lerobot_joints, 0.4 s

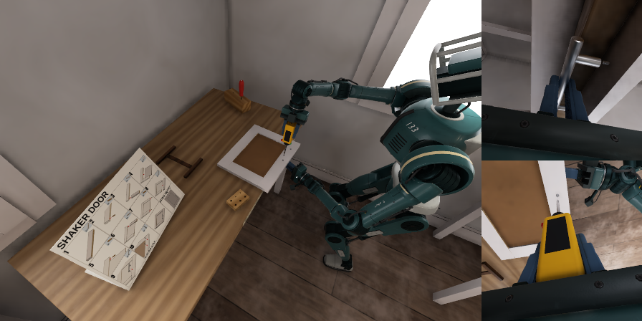R joints 83 4 -64 66 78 -98 -22, 539 40 1012, 4 22 -97, -98 18 0, 42. L joints 28 20 -76 74 -95 -38 45, 524 -12 759, 86 -51 4, -4 1 100, 11. Torso joints 371. Base. Camera 509 856 1719, 20 -63 -75, -95 -32 2
{"right_j1.pos": 83.4, "right_j2.pos": 4.2, "right_j3.pos": -64.2, "right_j4.pos": 65.6, "right_j5.pos": 77.8, "right_j6.pos": -97.8, "right_j7.pos": -21.5, "right_grip.pos": 38, "left_j1.pos": 28.5, "left_j2.pos": 20.1, "left_j3.pos": -76.4, "left_j4.pos": 73.8, "left_j5.pos": -94.7, "left_j6.pos": -37.6, "left_j7.pos": 45.3, "left_grip.pos": 10, "t1.pos": 371.3, "forward.pos": 0.0, "left.pos": 0.0, "turn_left.pos": 0.0}

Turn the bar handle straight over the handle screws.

{"right_j1.pos": 82.9, "right_j2.pos": 3.7, "right_j3.pos": -64.4, "right_j4.pos": 65.3, "right_j5.pos": 77.3, "right_j6.pos": -97.2, "right_j7.pos": -21.4, "right_grip.pos": 29, "left_j1.pos": 28.6, "left_j2.pos": 20.0, "left_j3.pos": -76.4, "left_j4.pos": 73.6, "left_j5.pos": -94.7, "left_j6.pos": -37.5, "left_j7.pos": 45.3, "left_grip.pos": 0, "t1.pos": 371.4, "forward.pos": 0.2, "left.pos": -0.1, "turn_left.pos": 0.0}
